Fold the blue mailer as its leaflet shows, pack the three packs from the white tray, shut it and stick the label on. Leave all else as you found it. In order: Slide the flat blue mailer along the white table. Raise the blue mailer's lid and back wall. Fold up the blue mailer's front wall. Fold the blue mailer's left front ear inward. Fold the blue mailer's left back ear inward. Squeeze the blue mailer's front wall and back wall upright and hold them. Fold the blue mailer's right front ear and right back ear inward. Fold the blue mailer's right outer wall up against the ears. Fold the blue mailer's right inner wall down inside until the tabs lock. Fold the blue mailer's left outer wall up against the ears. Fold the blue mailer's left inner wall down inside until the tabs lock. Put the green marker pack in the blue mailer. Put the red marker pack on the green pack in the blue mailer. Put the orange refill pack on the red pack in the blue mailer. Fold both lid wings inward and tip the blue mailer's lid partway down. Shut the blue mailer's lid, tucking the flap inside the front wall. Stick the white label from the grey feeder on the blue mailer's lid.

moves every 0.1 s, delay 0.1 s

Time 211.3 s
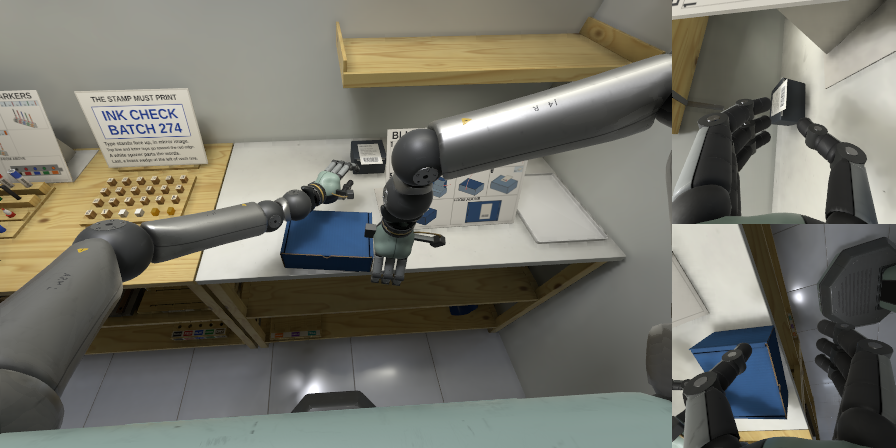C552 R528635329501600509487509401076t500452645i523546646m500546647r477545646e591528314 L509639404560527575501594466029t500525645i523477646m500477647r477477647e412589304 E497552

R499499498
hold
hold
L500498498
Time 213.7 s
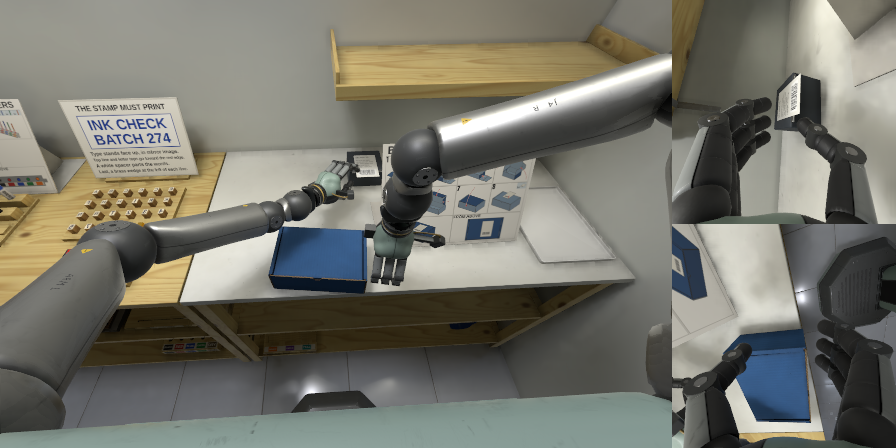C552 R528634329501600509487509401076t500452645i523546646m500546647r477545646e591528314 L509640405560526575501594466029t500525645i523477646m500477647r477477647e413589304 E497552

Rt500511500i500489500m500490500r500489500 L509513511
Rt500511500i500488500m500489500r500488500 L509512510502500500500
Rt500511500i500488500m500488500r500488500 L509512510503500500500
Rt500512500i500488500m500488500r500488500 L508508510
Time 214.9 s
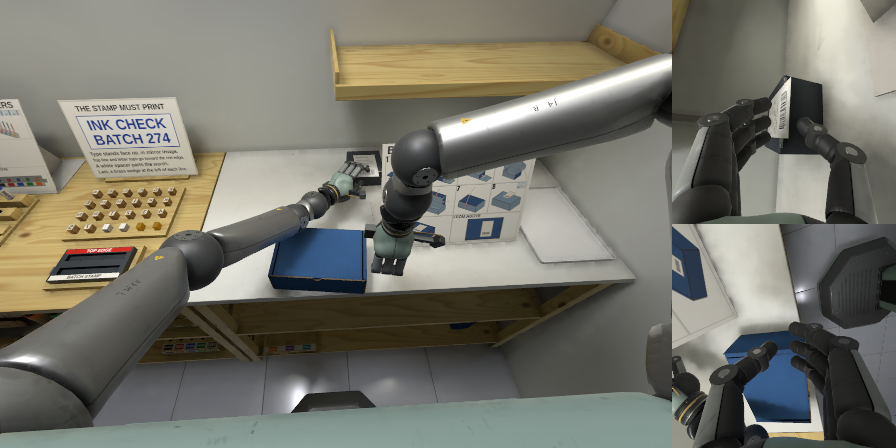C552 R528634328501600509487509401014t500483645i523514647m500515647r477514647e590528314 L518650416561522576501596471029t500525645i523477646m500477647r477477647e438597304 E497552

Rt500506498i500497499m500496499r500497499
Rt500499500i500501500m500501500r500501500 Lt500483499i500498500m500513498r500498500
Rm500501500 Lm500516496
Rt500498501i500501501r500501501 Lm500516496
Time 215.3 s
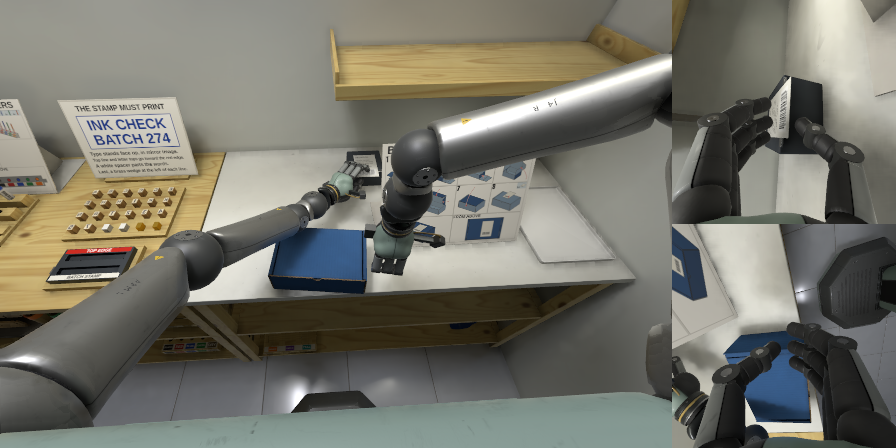C552 R528634328501600509487509401007t500487644i523512646m500512646r477512646e590528314 L518650416560522576501596471025t500522645i523477646m500479646r477477647e438597304 E497552

Lm500515495
Lt500497500
Lt500498500m500512495
Lt500496499m500515493
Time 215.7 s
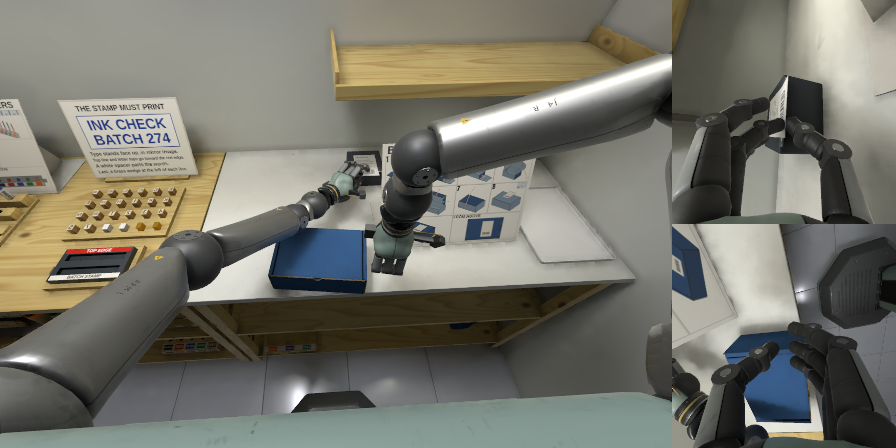C552 R528634328501600509487509401010t500485645i523513647m500513647r477513647e590528314 L518650416560522576501596471000t500510644i523475646m500494643r477475647e438597304 E497552

Lt500493499m500516492
Lt500490497m500517490
Lt500488496
L500499499t500486494
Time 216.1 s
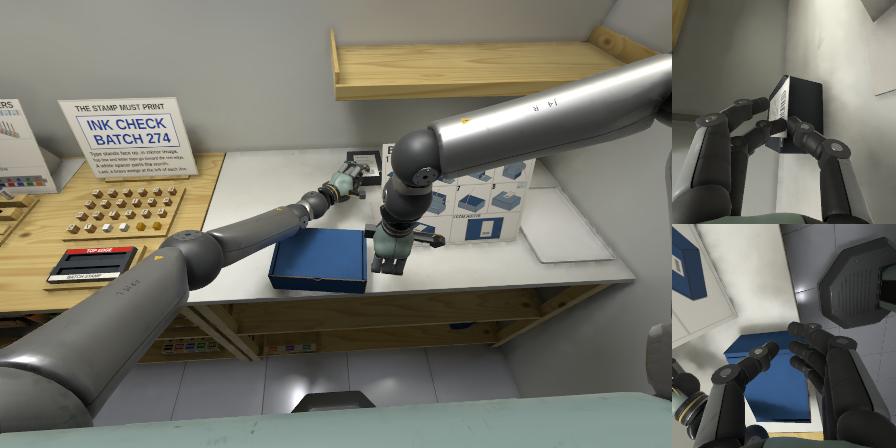C552 R528634328501600509487509401010t500485645i523513647m500513647r477513647e590528314 L518650416560522576501596471000t500510646i523475646m500497643r477475647e438597304 E497552

Lt500484492
hold
L499494499497499499500
L499486499493499499500t500499499m500506497
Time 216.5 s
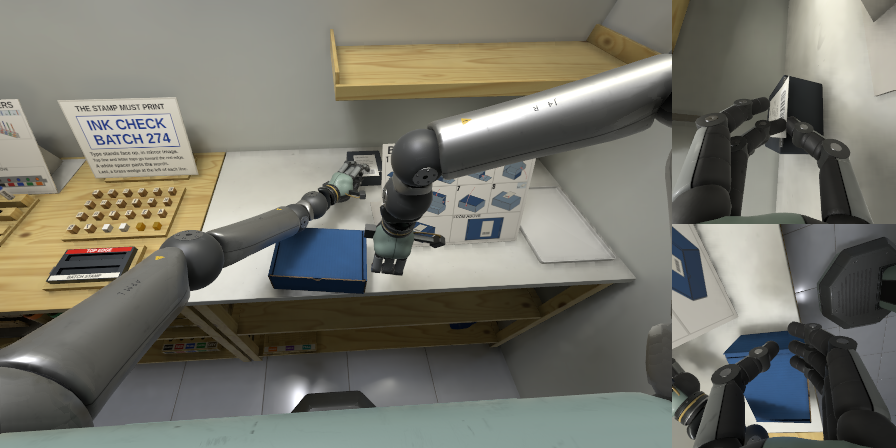C552 R528634328501600509487509401010t500485645i523513647m500513647r477513647e590528314 L518650416560522576501596471000t500509645i523475646m500496643r477475647e438597304 E497552

L498479499492500499500t500498498m500509494
L498478497492500500500t500497497m500513492e484480509
L497478496494500500500t500494496m500516490e485480508
L497477496495500500500t500492496m500516490
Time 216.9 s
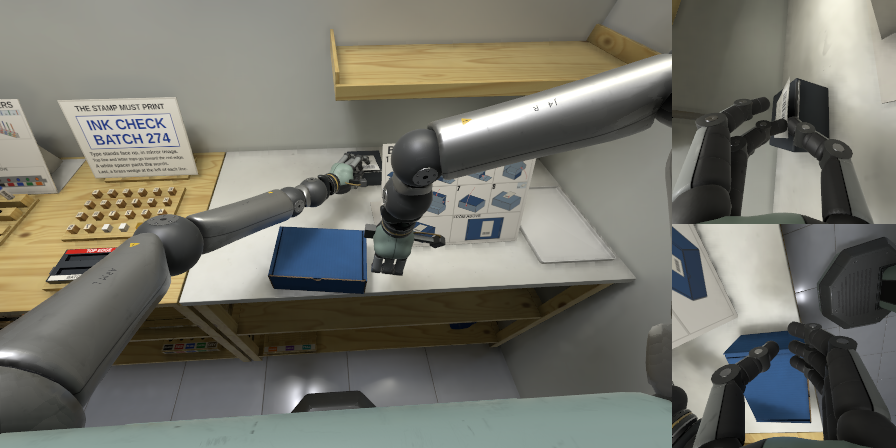C552 R528634328501600509487509401010t500485645i523513647m500513647r477513647e590528313 L518643416560530574502592461000t500511645i523475646m500497642r477475647e431590307 E497552

L497479497495500500500t500489495m500516490
L498478497496500499500
L498484496497501499500
L498492498
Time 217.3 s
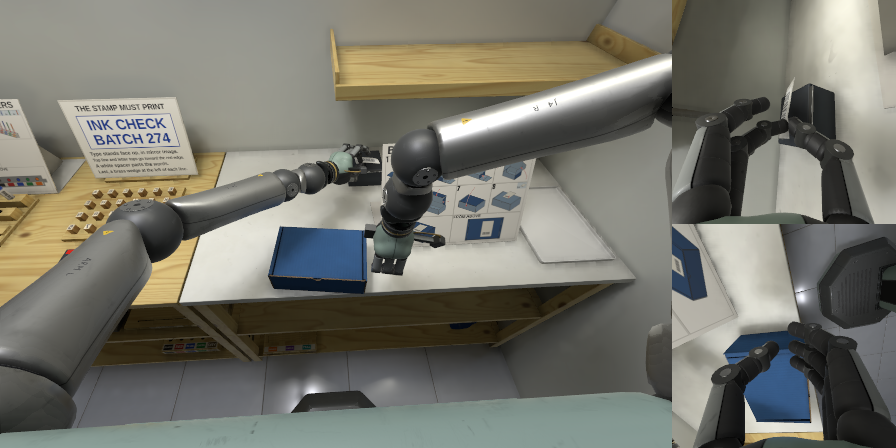C552 R528634328501600509487509401010t500485645i523513647m500513647r477513647e590528313 L517633415560535572503589454000t500511644i523475646m500499641r477475647e425584309 E497552

hold
hold
L482493490
L465487480
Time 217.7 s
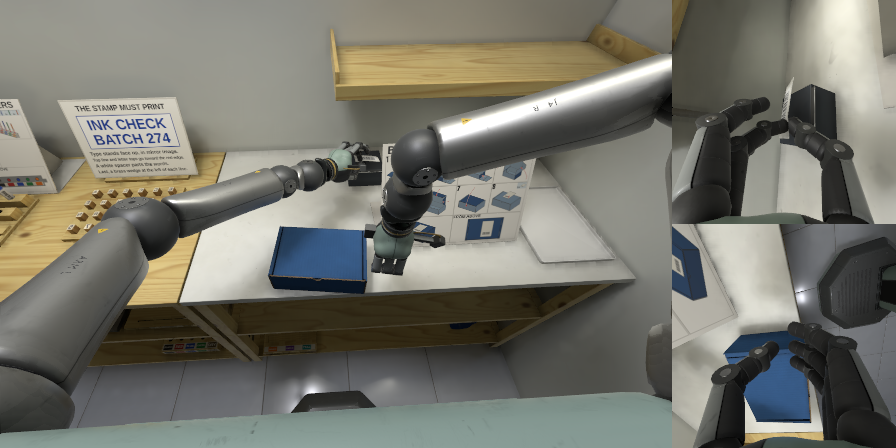C552 R528634328501600509487509401010t500485645i523513647m500513647r477513647e590528313 L516632415561536571503588453000t500511644i523475646m500499641r477475647e424582310 E497552

L460486471e450491487
L468490464500501500500
L476495458500503500500
L483499454500503500500
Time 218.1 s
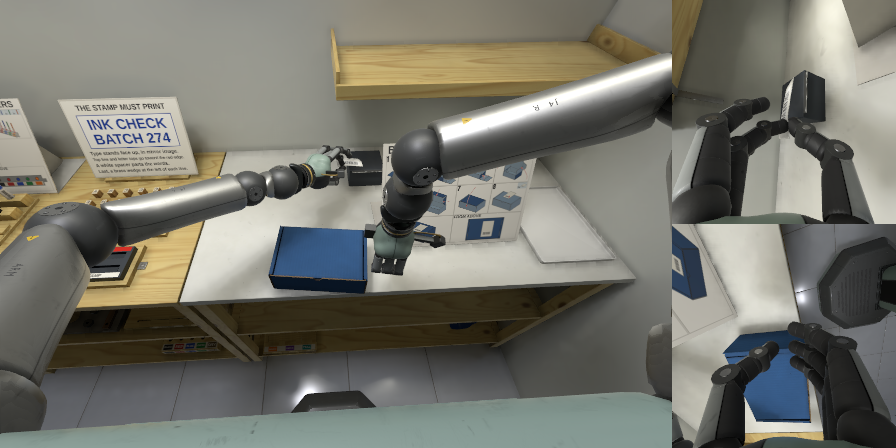C552 R528634328501600509487509401010t500485645i523513647m500513647r477513647e591528314 L501627401561536571502588453000t500511644i523475646m500499641r477475647e404579304 E497552

L485500454500503500500e468497480
L485500453500503500500
L484499454500503500500
L484501452500504500500
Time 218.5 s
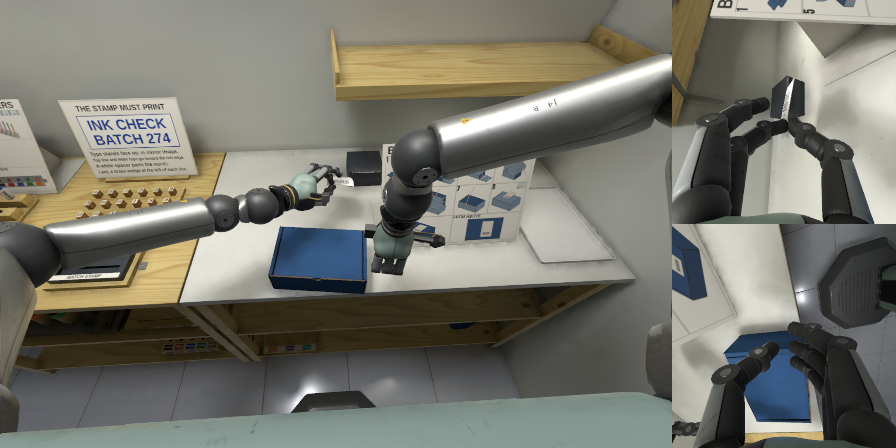C552 R528635328501600509487509401010t500485645i523513647m500513647r477513647e591528314 L494628381564536568500588453000t500511644i523475646m500499641r477475647e388579294 E497552

L485500454500504500500e474496476
L485501453500503500500e476496475
L487500454501503500500e478497474
L490501453e481499475
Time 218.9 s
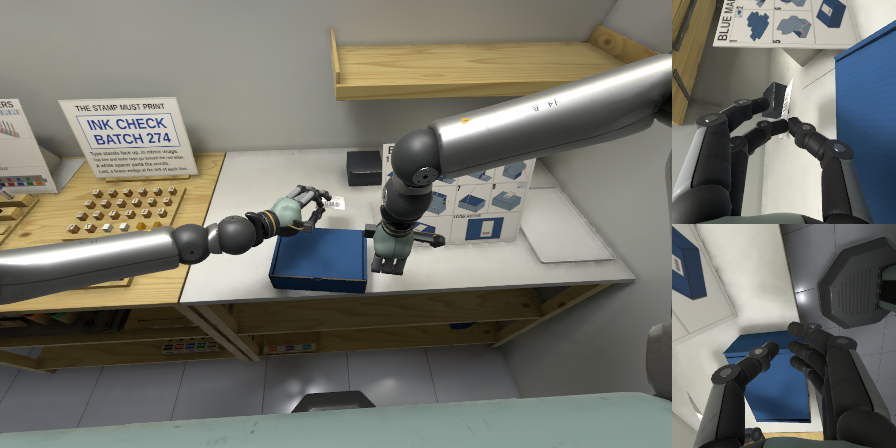C552 R528634329501600509487509401010t500485645i523513647m500513647r477513647e591528314 L487628360567536565498588453000t500511644i523475646m500499641r477475647e375577283 E497552

L496503451500501500500
R498499501500501500500 L501505453
R488498512500504500500 L503515459498501500500
R477498523500507500500 L502522469496500500500
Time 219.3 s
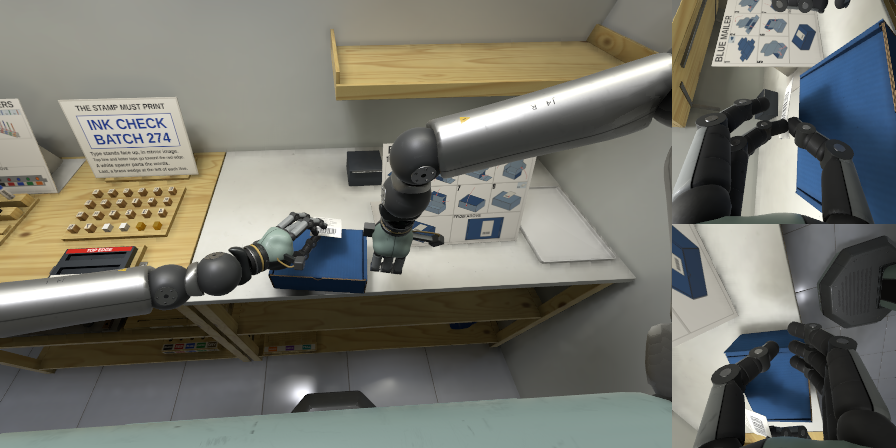C552 R528634329501600509486509401010t500485645i523513647m500513647r477513647e590528314 L486629342568536564497588453000t500511644i523475646m500499641r477475647e368578272 E497552

R472497529500509500500 L500520482492500501500
R470496530500510500500 L500514491489500501500
R471497530500509500500 L501509496488500501500e501490509
R472497529501509500500 L501508496488500501500e502490510
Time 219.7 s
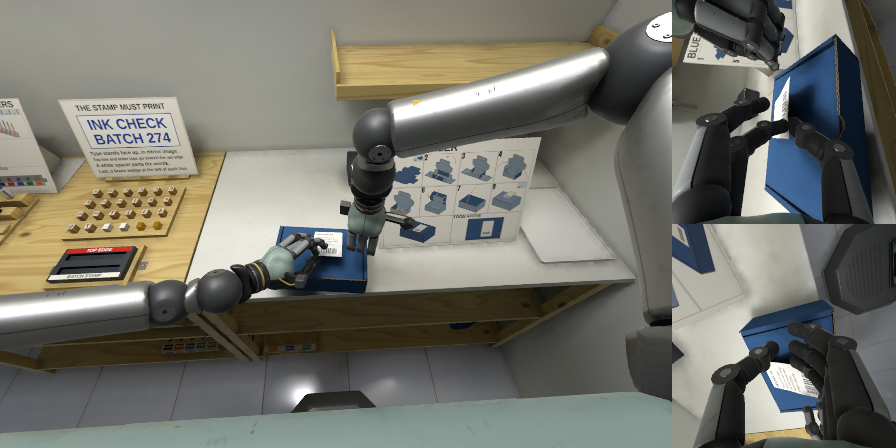C552 R516633341502600508474508404010t500485645i523513647m500513647r477513647e578529319 L486637333568543560497583444000t500511644i523475646m500499641r477475647e368581269 E497552

R472496529501510500500 L501504497492500500500e501493506
R472496529500510500500
R471496529500509501500 L500499499
R474497527501508501500
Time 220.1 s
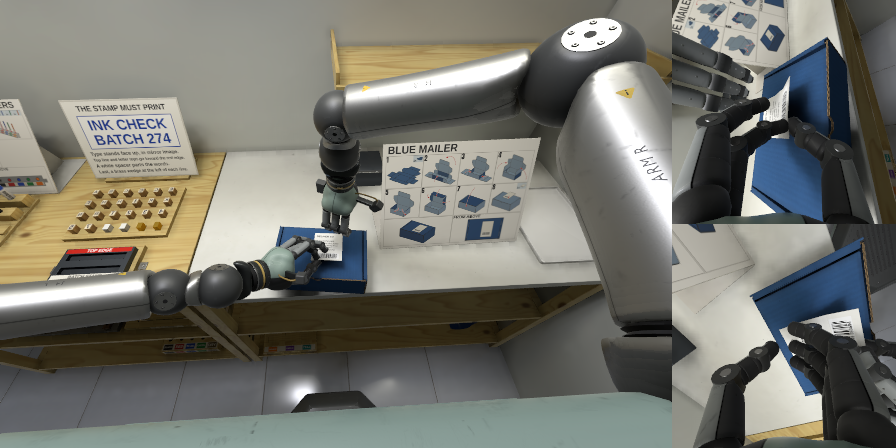C552 R504632354504600507460508409010t500485645i523513647m500513647r477513647e562531321 L486640332567550554497575434000t500511644i523475646m500499641r477475647e368578272 E497552

R485497516501506500500
R497499504
hold
hold
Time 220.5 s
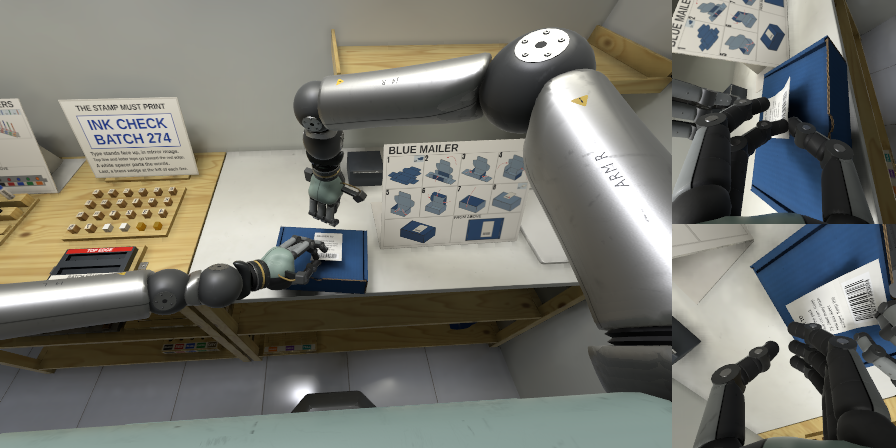C552 R496632362505600507452508413010t500485645i523513647m500513647r477513647e553533322 L486640332567550554497575434000t500511644i523475646m500499641r477475647e369578271 E497552

hold
hold
L501500500
R501499500
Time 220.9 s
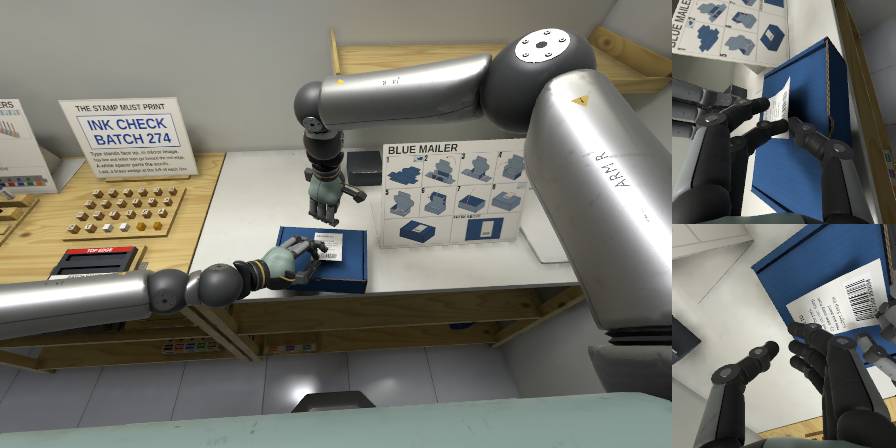C552 R496632362504600507452509413010t500485645i523513647m500513647r477513647e552533322 L486640332567550554497575434000t500511644i523475646m500499641r477475647e368578272 E497552

hold
L501500499
hold
hold
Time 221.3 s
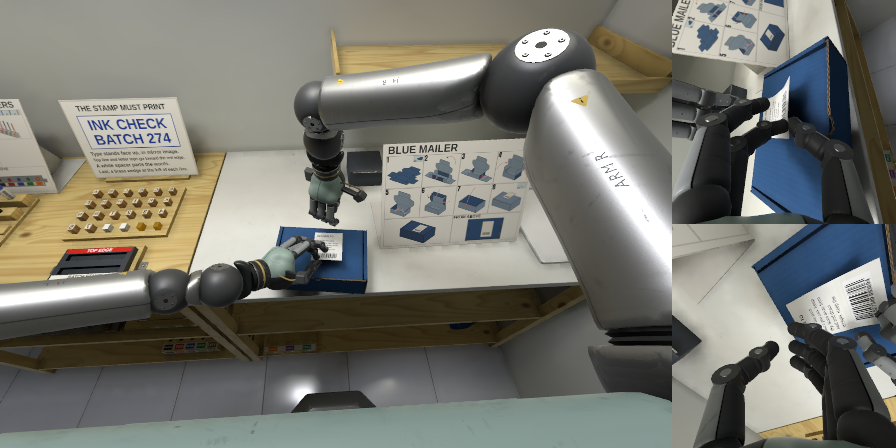C552 R496632362504600507452509413010t500485645i523513647m500513647r477513647e552533322 L486641332567550554497575434000t500511644i523475646m500499641r477475647e368578272 E497552

R501510493
R501521488500499500500
R502524486e501512502
R502523487e500512502
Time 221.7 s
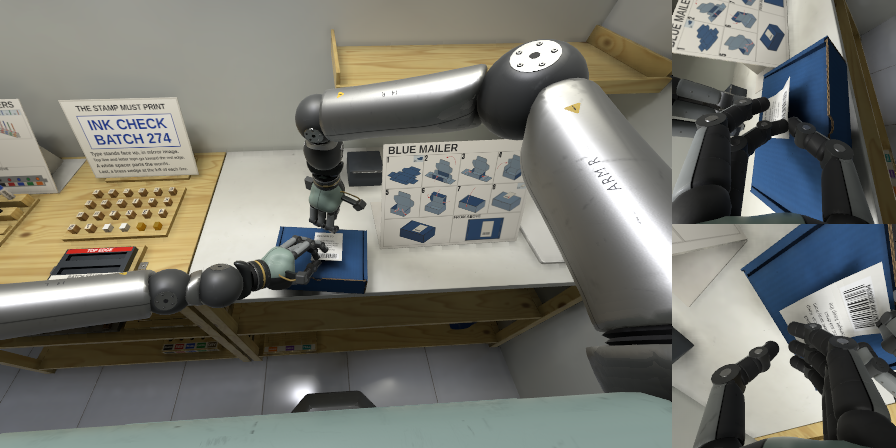C552 R496638359504600507453509412010t500485645i523513647m500513647r477513647e553536322 L486641332567550554497575434000t500511644i523475646m500499641r477475647e369578272 E497552

R501517491e499509501
R501511496e498508501
R500508499e498508501
R501507499e498507501
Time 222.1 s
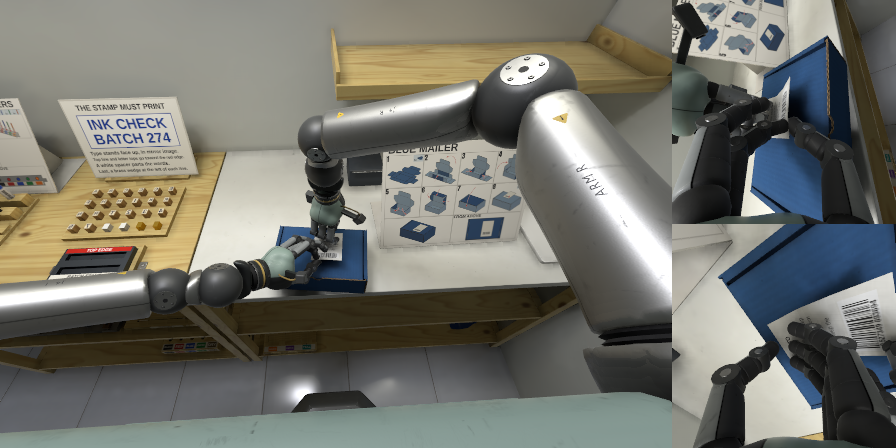C552 R496644357505600507453509412010t500485645i523513647m500513647r477513647e553539323 L486640332567550554497575434000t500511644i523475646m500499641r477475647e368578272 E497552

R502507499e497504500
R502506500i500501500e497503500
Rm500502501e499506501
R502506501501500500500i500502501r500503501
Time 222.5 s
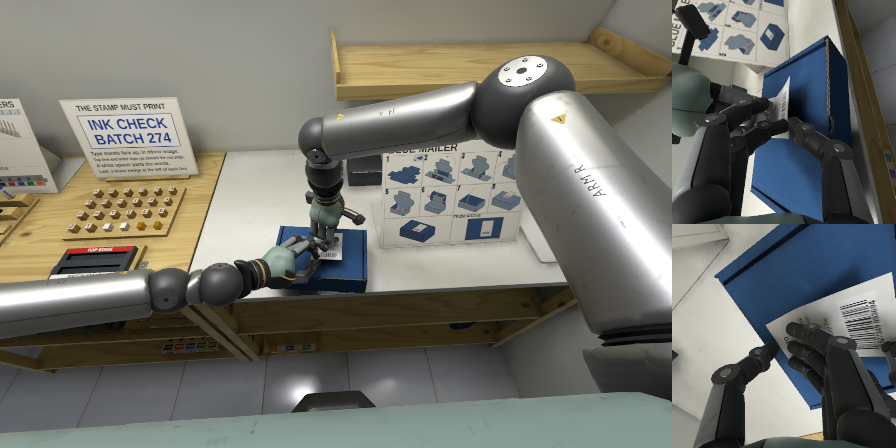C552 R496645357504600507453508412009t500485645i523512646m500511646r477511646e553540324 L486640333567550554497576435000t500511644i523475646m500499641r477475647e369579272 E497552

Rr500503502
Ri500502501m500503502r500503502
R502506500500500499500r500504502 Lt500497500m500502499
Ri500503502 Lt500499500m500500499
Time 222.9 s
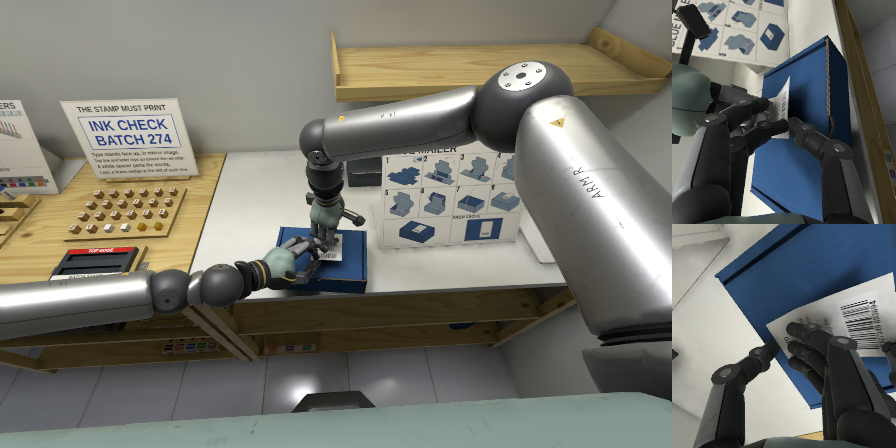C552 R496646357503600508453509412009t500485645i523512646m500512646r477511646e553541324 L486641333567550554497575434000t500511644i523475646m500499641r477475647e369579273 E497552

Lt500501500m500499500
R502506500m500504502r500505502 Lt500502500i500499500m500499500r500499500
Rr500505503 Li500498500r500498500
Ri500504502 Lt500502499m500499500
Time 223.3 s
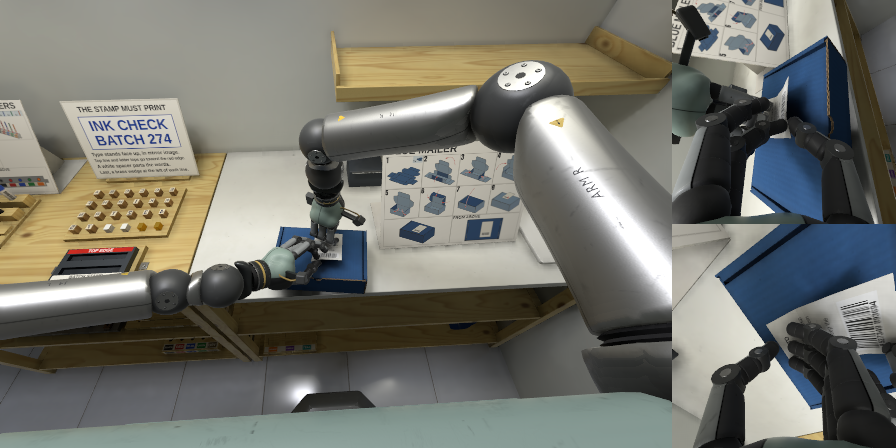C552 R496646357504600508453508412009t500485645i523512646m500512646r477512646e553541324 L486641333567550554497575434000t500513645i523475646m500497641r477475647e369579272 E497552

Rr500505503 Lt500504499i500496500m500497500r500496500
Lt500510499i500493500m500489502r500493500
Rm500504503r500506503 Lt500514500i500494500m500485504r500495500
Lt500514500i500497500m500485504r500498500
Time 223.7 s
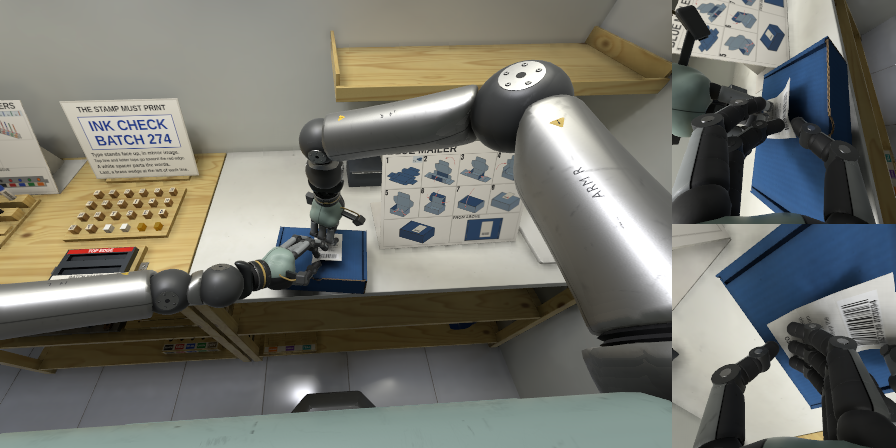C552 R496645357504600508453508412010t500485645i523513646m500512646r477512646e553541324 L486641333567550554497575435006t500517645i523471646m500493642r477471647e369579273 E497552

Rm500504502 Lt500511499i500501500m500489503r500501500
Rm500504502 Lt500508499r500502500
Rr500506502 Lt500505499i500503500m500496501r500503500
Lt500503500r500503500
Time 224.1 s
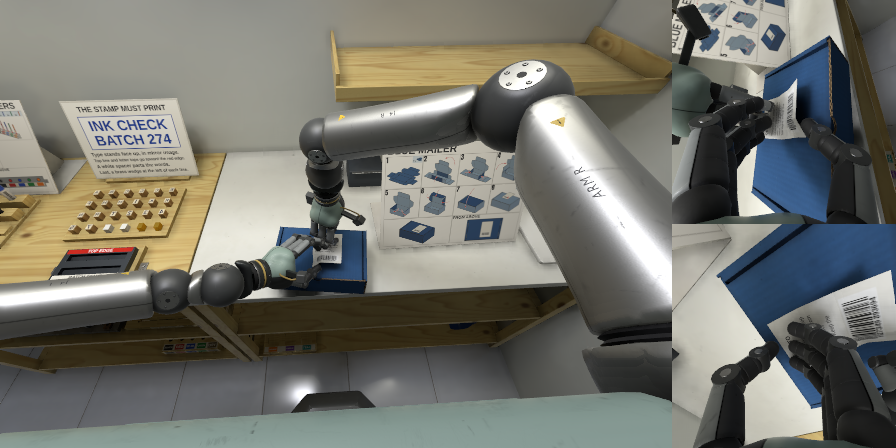C552 R496645357503600508453508412010t500485645i523513647m500513647r477513647e553541324 L486641333567550555497576435034t500530644i523469646m500478646r477470647e369579273 E497552

L499500496t500500501i500503500r500503499
L494499495t500496501i500503500r500503500
L490498492t500495501i500503500r500503500
L487498490t500495500i500503500r500503500
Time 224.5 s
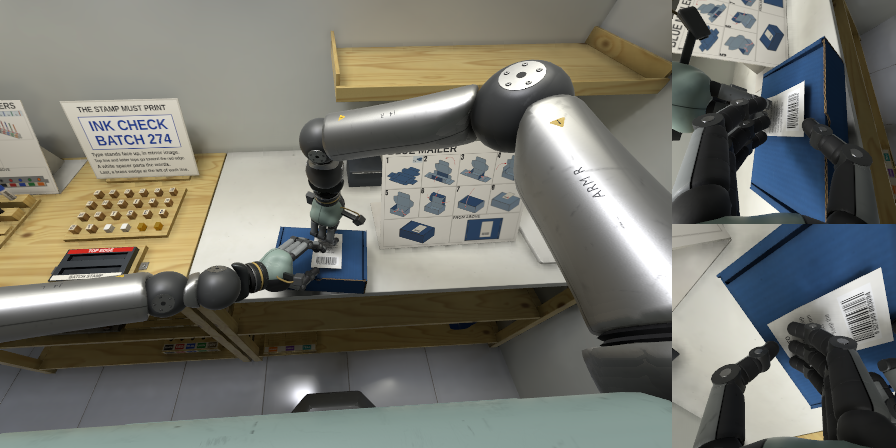C552 R496645357504600508453509412010t500485645i523513647m500513647r477513647e553541324 L484641331567550554497575434035t500530645i523472646m500476646r477473646e368578271 E497552

L485497490i500503500
L472493494
R501507498501499499500m500505501r500507502 L459489497
R500507491503493499500 L453487499
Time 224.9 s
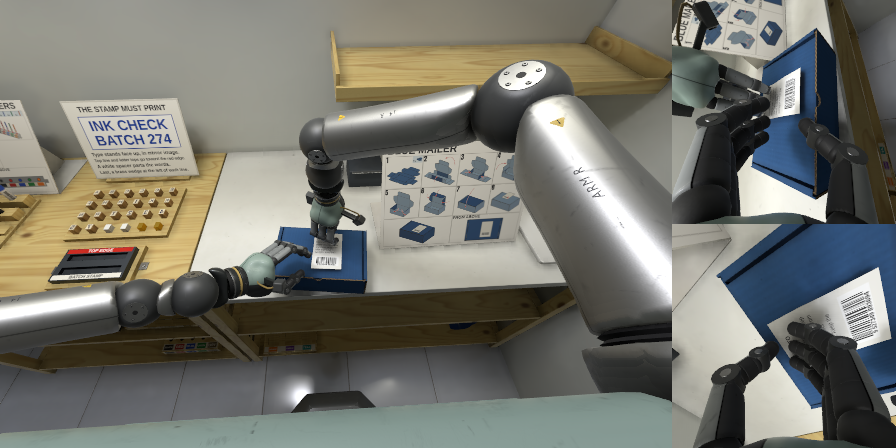C552 R496645357504600508453509412010t500485645i523513647m500513647r477513647e553541324 L474639328567550554496575434032t500526645i523475646m500476646r477475646e362574263 E497552

R499508484504486498500i500503501 L453486500
R500507479505484498500 L453485500
R500507477505484498500i500507502m500507503 L454486499
R500507477505484498500i500508503r500509504 L454486499
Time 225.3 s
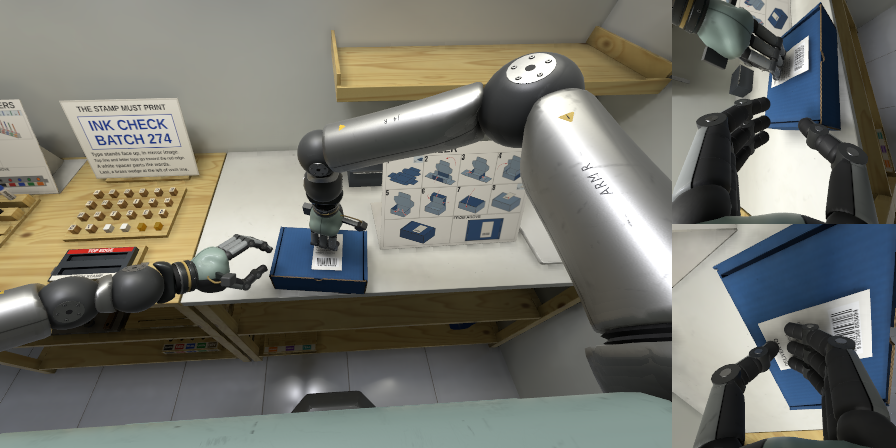C552 R496646352503599516471516406008t500485645i523510645m500511645r477511645e555539323 L453632327567550554497575434032t500526645i523476646m500476646r477475646e355562244 E497552

R499507477504485498500r500510504e497497499 L456487499
R500507477502490498500i500510504m500509504r500511504e495497499 L474492499
R500506477501494499500i500511504m500510504
R500506478501496500500i500511504m500511504r500513504
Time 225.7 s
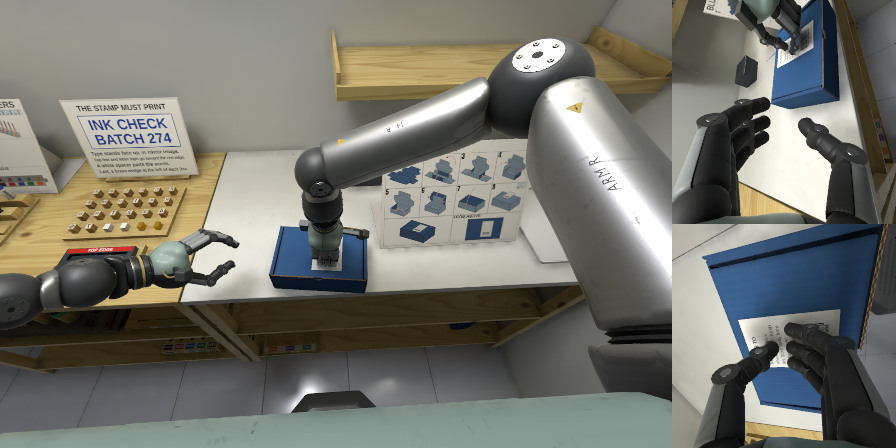C552 R495645345502597522487522403007t500485645i523510645m500510645r477510645e554535323 L438628327568550554497575434032t500526645i523476646m500476646r477475646e353555232 E497552

R501506479500496500500i500511504m500511504 L502500500
R501506478500496499500r500513504
R501506478500497499500i500512504m500511504
R500506485500498500500m500511504r500512504
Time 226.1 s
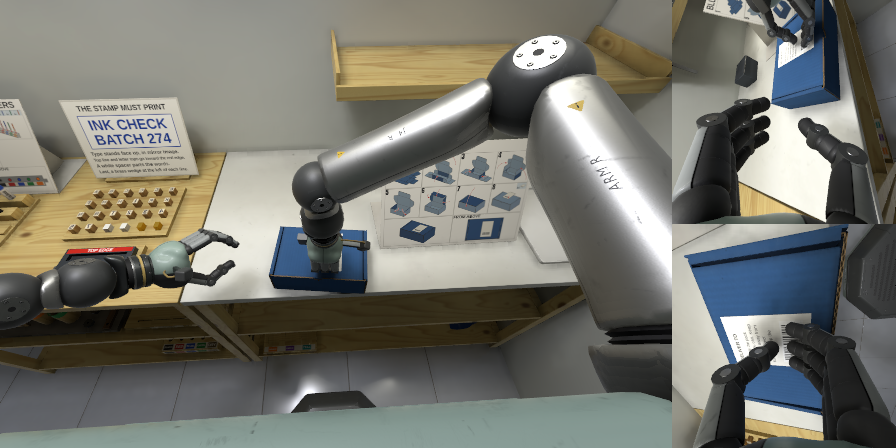C552 R494645336501597525494525403009t500485645i523511646m500511646r477512646e554535323 L438628327567550554497575434032t500526645i523476646m500476646r477475646e353555232 E497552

R501506493m500512504r500512504
Ri500512504
hold
hold
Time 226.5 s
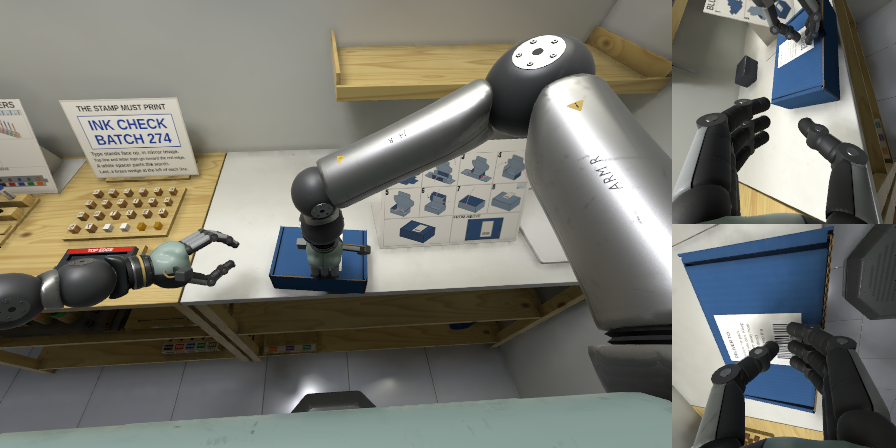C552 R494645335501597525494525403009t500485645i523512647m500512647r477513647e553535323 L438628327567550554497575434032t500526645i523476646m500476646r477475646e353555232 E497552

Ri500512503m500512503
R502496495t500497500i500516503m500516503r500515503 Lt500504500i500496500m500495500r500497500
R503477495497499500500t500494500i500520502m500520502r500519503 Lt500507500i500493500m500492500r500493500
R511464496497500500500t500490500i500517500m500518500r500517500 Lt500510500i500490500m500489500r500490500
R524463493497500500500t500488500i500505498m500505498r500505498e528473492 Lt500511500i500489500m500489500r500489500
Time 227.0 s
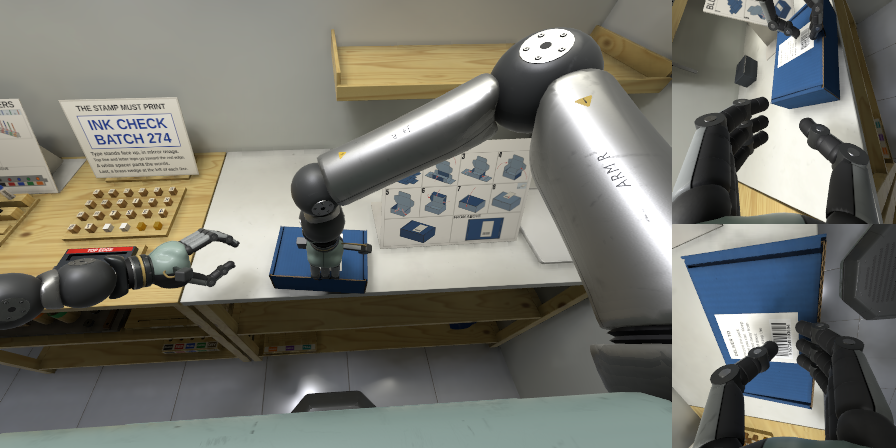C552 R494643334501597524495524403020t500484645i523522649m500522649r477522649e555532322 L438628327567550554497575434035t500527645i523474646m500474647r477474646e353555231 E497552

R536473489t500488500i500501498m500501498r500501497e535478491
R542481487498500500500t500488500i500501498m500501498r500501498e541485491
R545486487i500502499e543489489
R545489487
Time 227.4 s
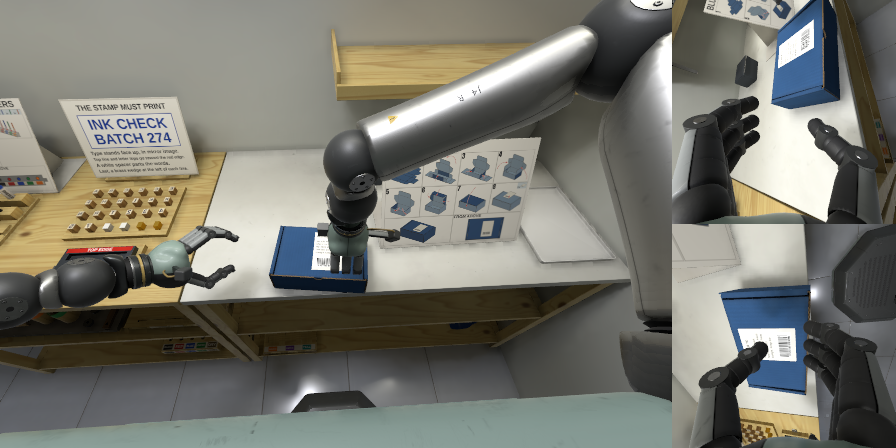C552 R508628330501598520495520402043t500470645i523531647m500531647r477531647e571522318 L438627327567550554497575434058t500538645i523463646m500463647r477463647e353555231 E497552

R544488486499500500500m500501500
R544488486498500500500
R535491489
R517496495
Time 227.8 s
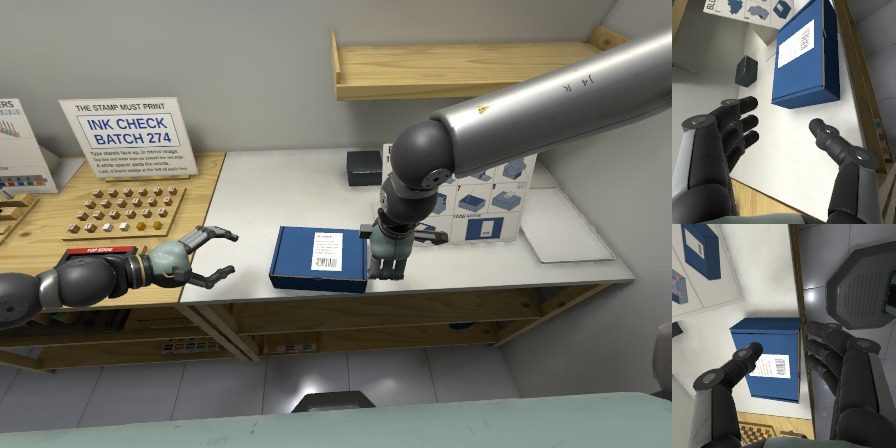C552 R524624325500598519495519402050t500466645i523533646m500533647r477533647e591519311 L438628327567550554497575434059t500539645i523462646m500462646r477462646e353555231 E497552

R503499499
hold
hold
hold
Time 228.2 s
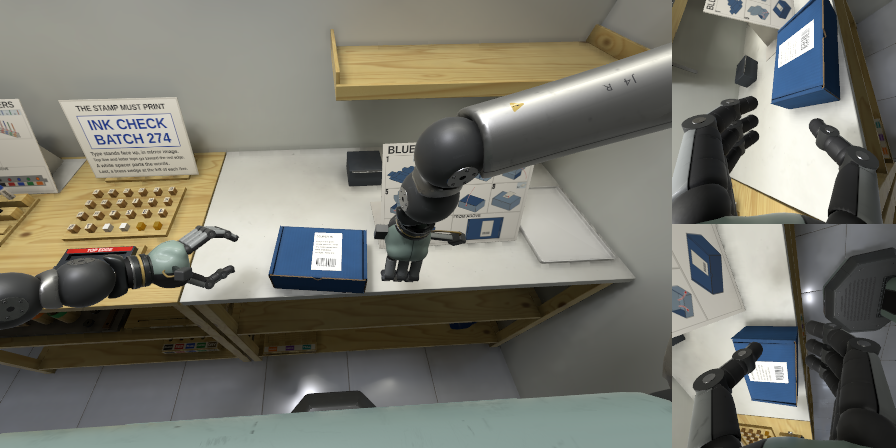C552 R531622323500598518495518402050t500465645i523533646m500533647r477533647e595519309 L438628327567550554497575434059t500539645i523462646m500462646r477462646e353555231 E497552

hold
R503500498 L502498498
L502499499
hold
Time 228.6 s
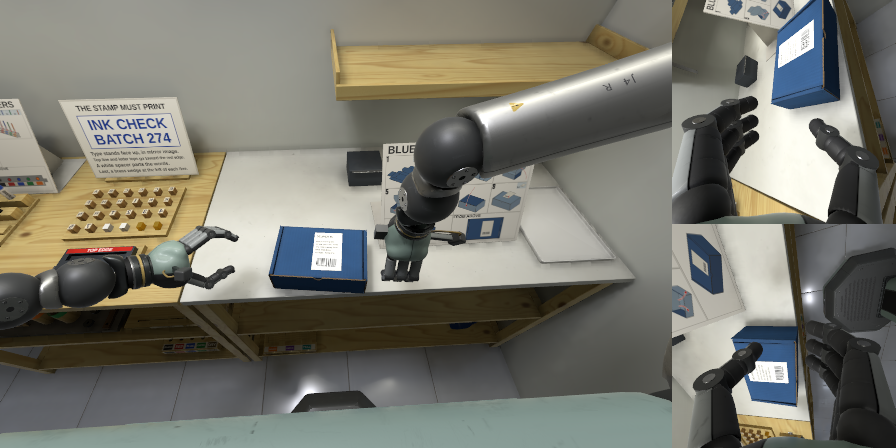C552 R531622323501598518495518402050t500465645i523533646m500533647r477533647e595519309 L438627327567550554497575434059t500539645i523462646m500462646r477462646e353555231 E497552

hold
L501499499
hold
hold
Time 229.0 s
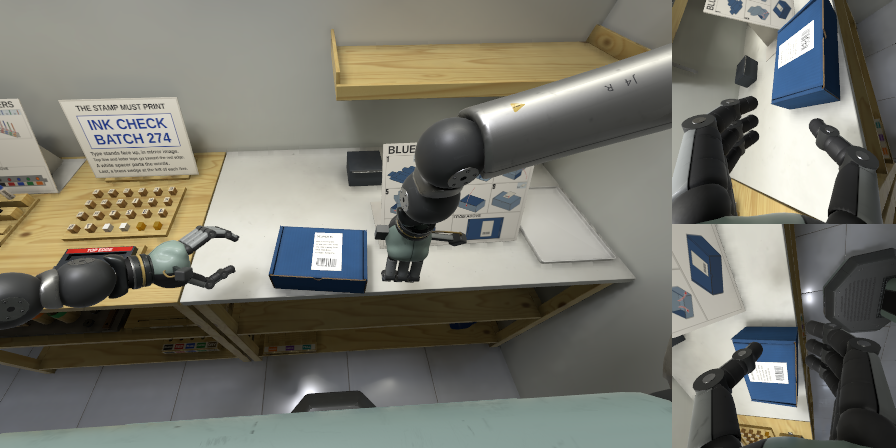C552 R531622323501598518495518402050t500465645i523533646m500533647r477533647e596519308 L438627327567550554497575434059t500539645i523462646m500462646r477462646e353555231 E497552

hold
hold
hold
hold
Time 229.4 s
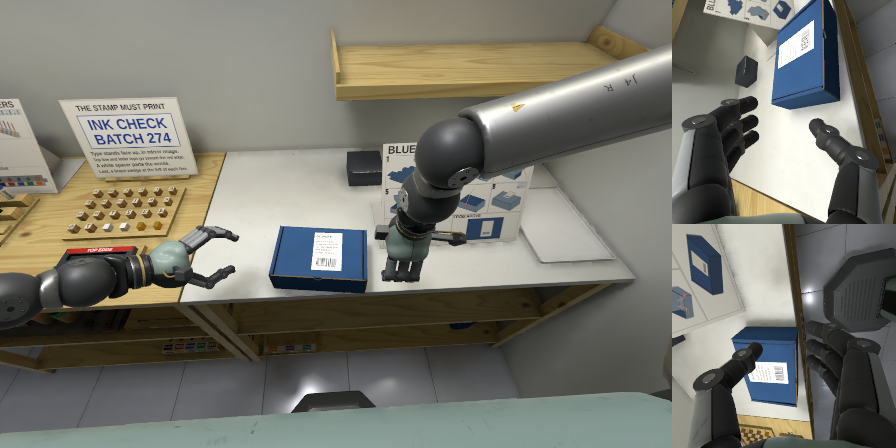C552 R531622323501598518495518402050t500465645i523533646m500533647r477533647e596519309 L438627327567550554497575434059t500539645i523462646m500462646r477462646e353555231 E497552

done
